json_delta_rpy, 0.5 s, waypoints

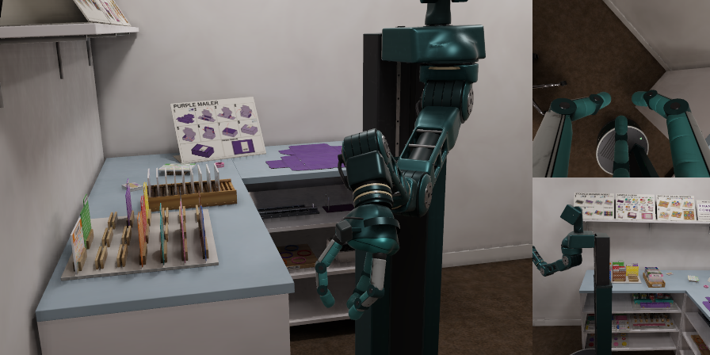R 511 -479 183, 3 -34 -94, -100 -10 0, 34, tips 0 -25 152, 22 13 153, -22 13 152. Base. Camera 1238 -836 603, -92 30 -26, 32 95 -4

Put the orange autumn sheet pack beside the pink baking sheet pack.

{"arm": {"position": {"x": -0.3, "y": -0.8, "z": -0.6}, "thumb": {"thumb_x": 0.0, "thumb_y": -0.8, "thumb_z": -0.1}, "index": {"index_x": -0.1, "index_y": 0.4, "index_z": 0.0}, "middle": {"middle_x": 0.1, "middle_y": 0.4, "middle_z": 0.0}}, "base": {"forward": 92.3, "left": -10.4, "turn_left": -13.4}}
